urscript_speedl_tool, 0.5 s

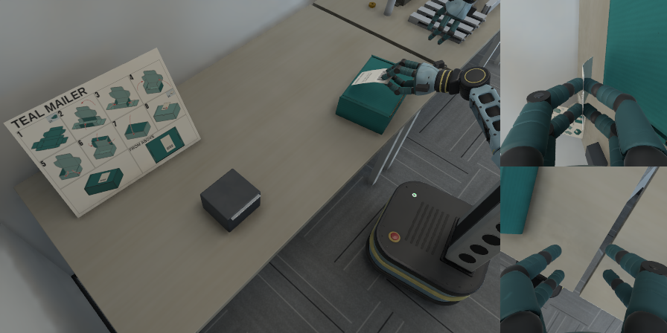R 643 743 1097, -31 95 1, 26 7 96, 52, tips 19 -34 131, 19 34 131, -19 34 131, -19 -34 131. L 400 695 816, -77 34 55, 27 94 -20, 0, tips 19 4 131, 19 -6 131, -19 -7 130, -19 4 130. Base. Camera 1619, -1 81 58, 100 1 0

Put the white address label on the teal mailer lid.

speedl(in_tool([-0.001, 0.001, 0.000, 0.00, 0.00, 0.00]), a=5) # right
rq_move(135) # right
set_thumb([0.000, 0.000, 0.000]) # right
set_index([0.000, 0.000, 0.000]) # right
set_middle([0.000, 0.000, 0.000]) # right
set_ring([0.000, 0.000, 0.000]) # right
speedl(in_tool([0.123, 0.002, -0.007, -0.01, -0.03, -0.01]), a=5) # left
rq_move(255) # left
set_thumb([0.000, 0.000, 0.000]) # left
set_index([0.000, 0.000, 0.000]) # left
set_middle([0.000, 0.000, 0.000]) # left
set_ring([0.000, 0.000, 0.000]) # left
set_base([0.000, 0.000, 0.000])
